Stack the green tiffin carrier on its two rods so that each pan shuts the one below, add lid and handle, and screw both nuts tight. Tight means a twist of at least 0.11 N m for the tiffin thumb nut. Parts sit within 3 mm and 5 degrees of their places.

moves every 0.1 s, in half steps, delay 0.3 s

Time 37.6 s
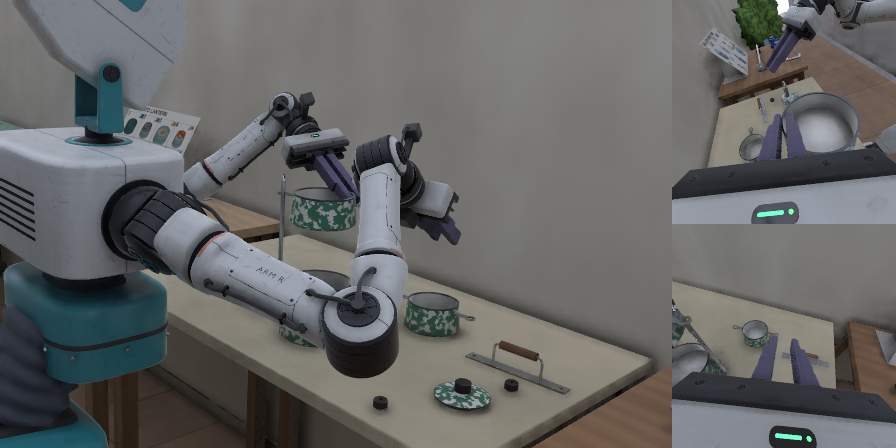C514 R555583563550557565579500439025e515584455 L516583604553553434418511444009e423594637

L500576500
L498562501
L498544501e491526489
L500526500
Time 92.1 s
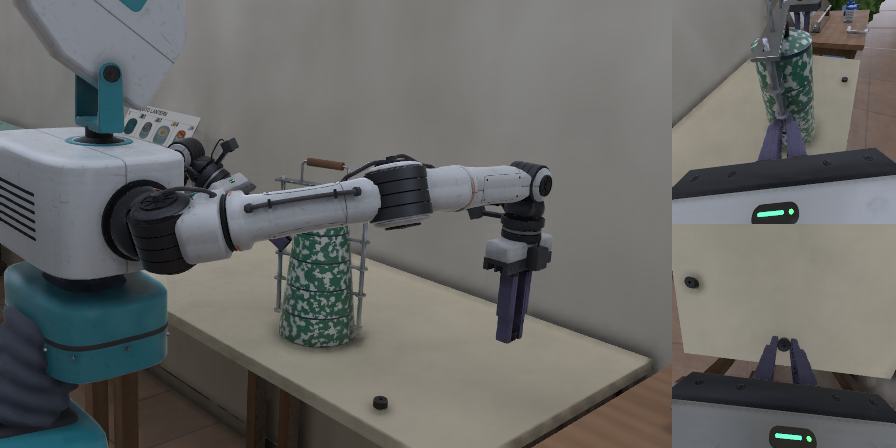C514 R582621550501600500573500569023e526551499 L485604609578558477472500404008e386622640

R431426525
R431428525
R431428525
R431426525e481458507
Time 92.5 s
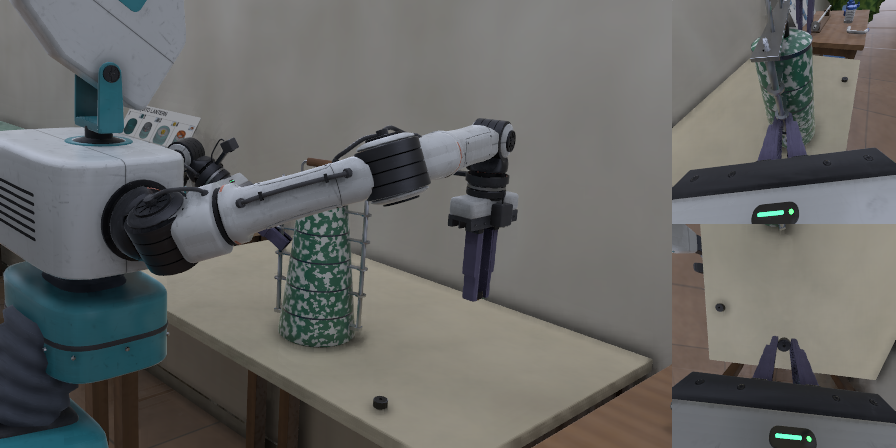C514 R564603556501600500573499569023e523540493 L485604609578558477472500404008e386622640

R432428527
R431428529
R431430532
R432432538
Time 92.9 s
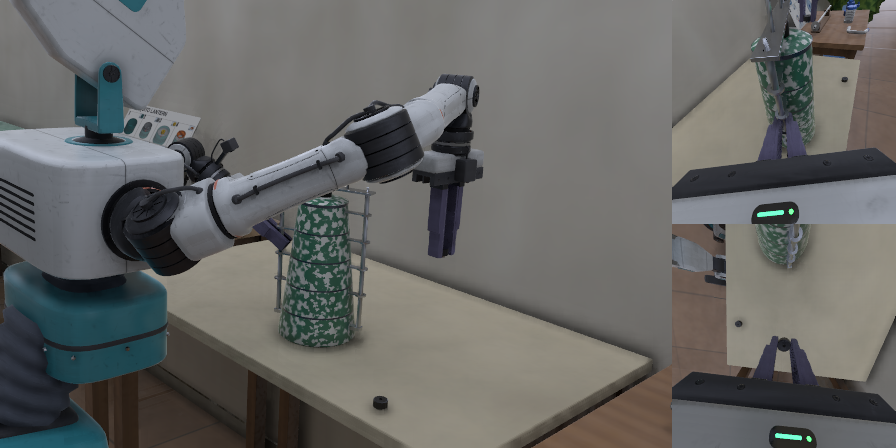C514 R549586562501600500573500569023e519531494 L485604609578558477472500404008e386622640

R436440548
R440448559
R449464575e469474572
R461482582e468484580
